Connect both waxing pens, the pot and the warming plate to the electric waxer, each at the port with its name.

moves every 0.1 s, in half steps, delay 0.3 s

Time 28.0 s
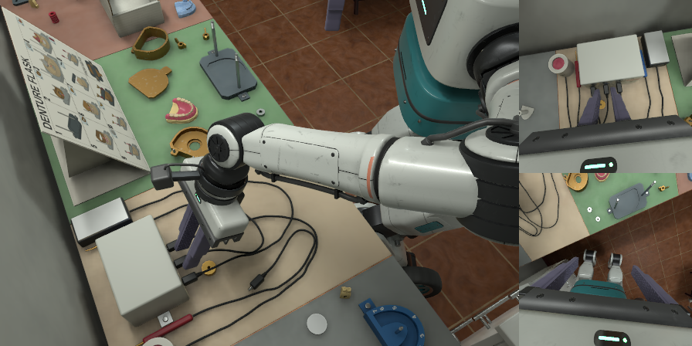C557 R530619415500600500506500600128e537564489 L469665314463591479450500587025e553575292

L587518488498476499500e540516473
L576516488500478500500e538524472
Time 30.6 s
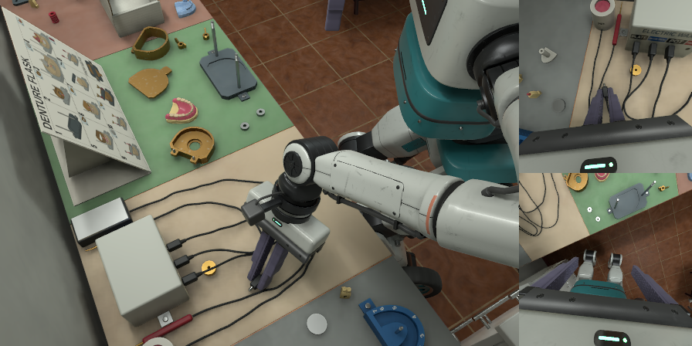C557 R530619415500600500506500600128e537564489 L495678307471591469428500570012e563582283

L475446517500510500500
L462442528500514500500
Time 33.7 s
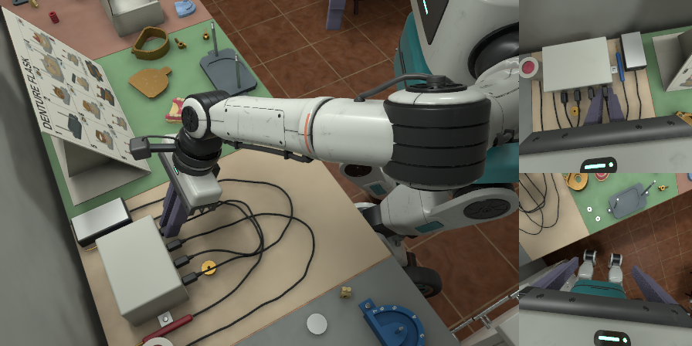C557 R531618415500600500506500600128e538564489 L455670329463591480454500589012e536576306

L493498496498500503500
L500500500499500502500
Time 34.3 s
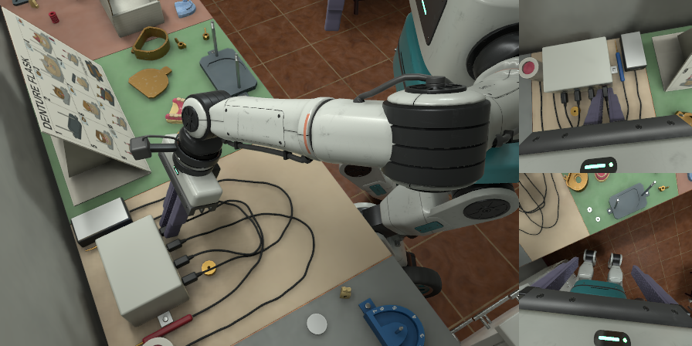C557 R530619415500600500506500600128e537564488 L455670329462590480454500589012e537575305

hold
L500500500500500500500
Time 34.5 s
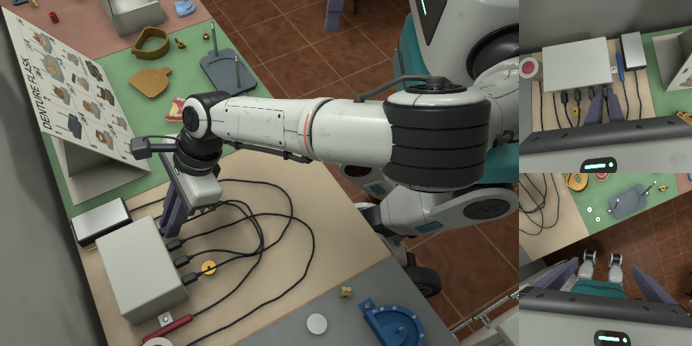C557 R530619415500600500506500600128e537564488 L455670329462590480454500589012e537575305

hold
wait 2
L502500501500500500513
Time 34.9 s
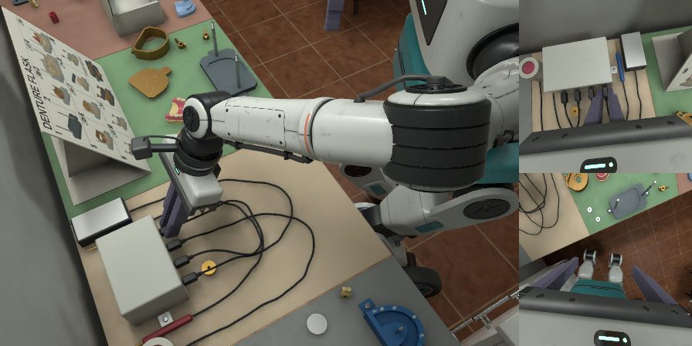C557 R530619415500600500506500600128e537564489 L455670329462590480454500589012e537575305

hold
hold
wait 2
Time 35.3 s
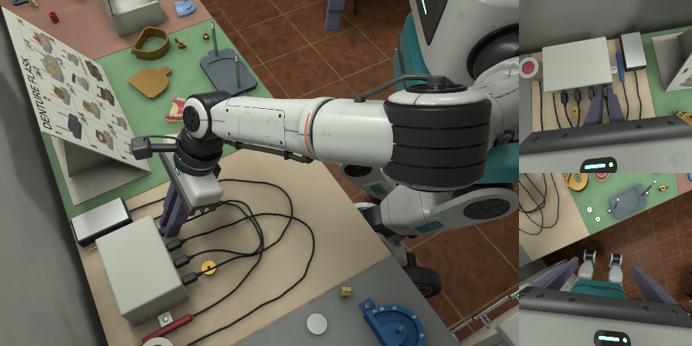C557 R530619415500600500506500600128e537564489 L456670329462590480454500589015e537575305

hold
L506478501501500498500
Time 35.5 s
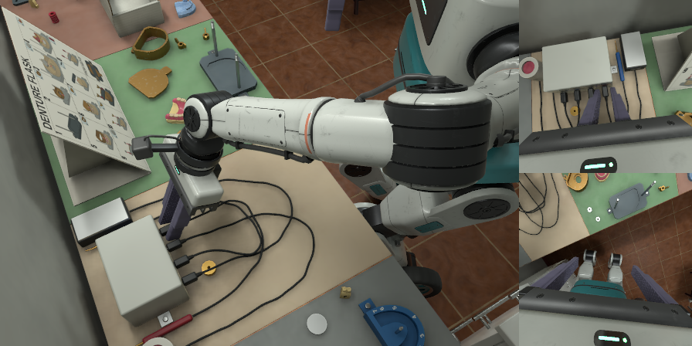C557 R530619415500600500506500600128e537564489 L456670329462590480454500589025e537575305

L515454507
L528434515
L543428522e535478482
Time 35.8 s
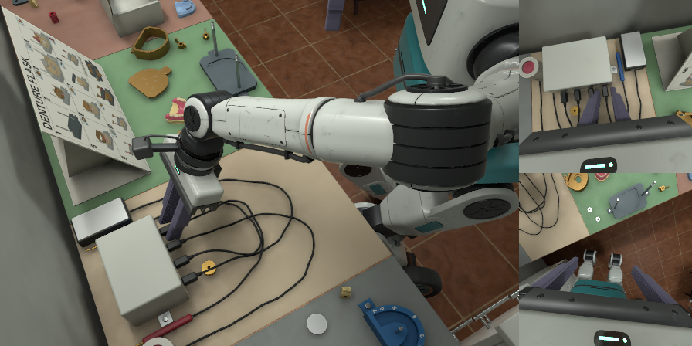C557 R530619415500600500506500600128e537564489 L456668329462590480454500589025e538574305

L551428527e536486475
L553434528e534482483
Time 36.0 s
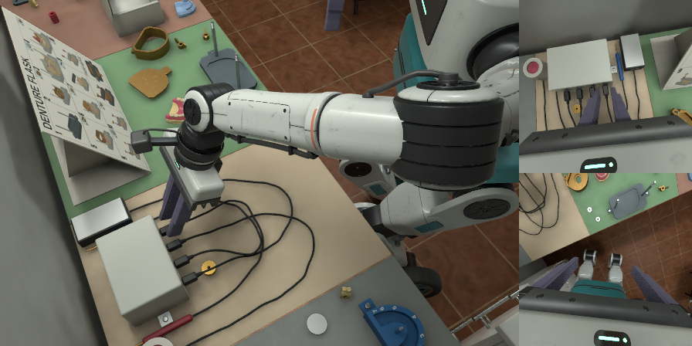C557 R530619415500600500506500600128e537564489 L459661331462591480454500589025e541571304

L543450522e526482492
L530468516
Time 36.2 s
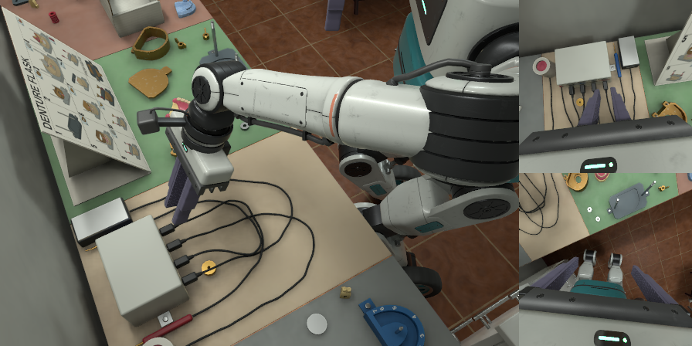C557 R530619415500600500506500600128e537564489 L463655333462590480454500589025e545569301

L515486507
hold
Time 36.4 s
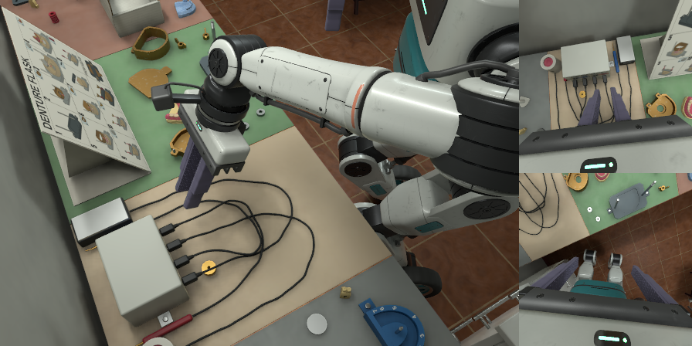C557 R530618415500600500506500600128e537564489 L470647336462590480454500589025e548567300

hold
hold
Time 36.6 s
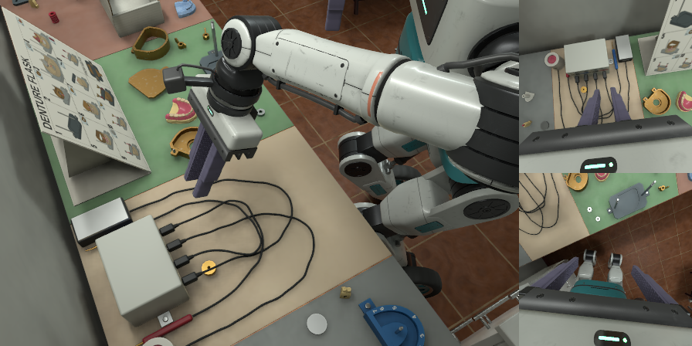C557 R530619415500600500506500600128e537564489 L472645337462590480454500589025e550566300

hold
hold
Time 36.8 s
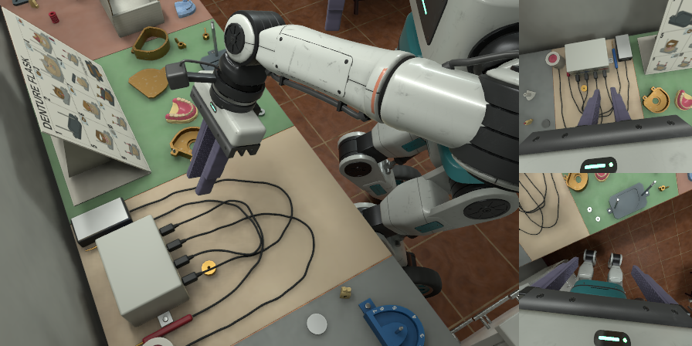C557 R530619415500600500506500600128e537564489 L472645337462591480454500589025e550566300

hold
hold
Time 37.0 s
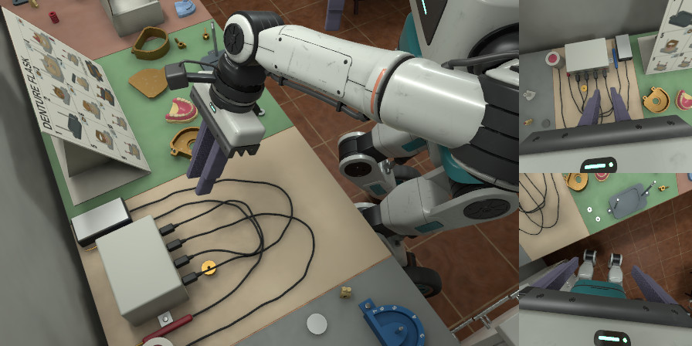C557 R530619415500600500506500600128e537564489 L472645337463591480454500589025e549566300

hold
hold
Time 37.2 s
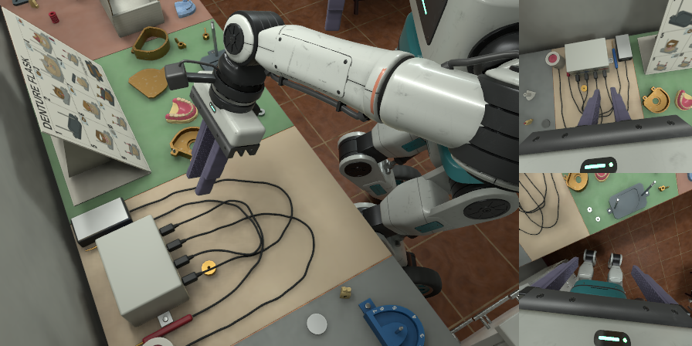C557 R530619415500600500506500600128e537564489 L472645337463591480454500589025e549566300

hold
hold
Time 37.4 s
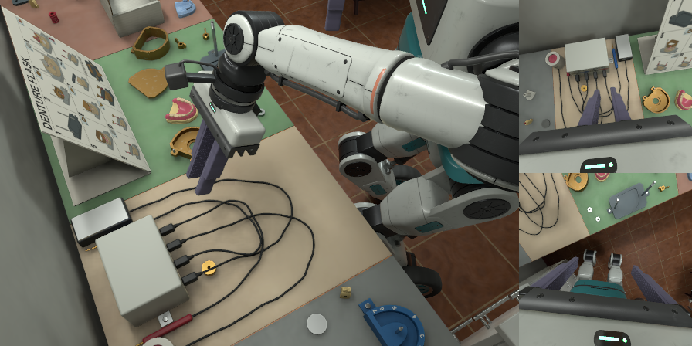C557 R530619415500600500506500600128e537564489 L472645337463591480454500589025e549566300

hold
hold
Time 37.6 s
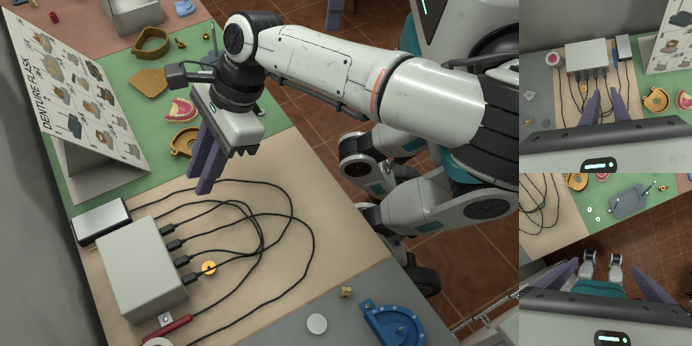C557 R530619415500600500506500600128e537564489 L472645337463591480454500589025e549566300

done
